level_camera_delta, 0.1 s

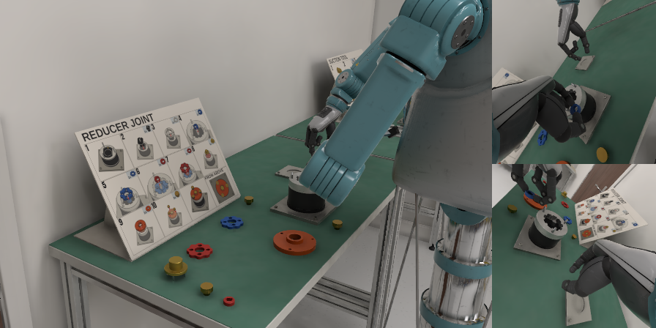R 227 485 1375, 0 100 0, -88 0 -47, 10, tips 16 29 124, 15 65 126, 7 43 74. L 236 477 1169, -2 100 2, 54 3 -84, 8, tips 17 -30 107, 18 -62 108, 7 -45 62. Base. Camera 589, 1 36 93, 100 -3 0

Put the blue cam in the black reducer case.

R500500500500500500501t500499500i500501499m500500500 L496498504500520500492t500496498i500505498m500500500
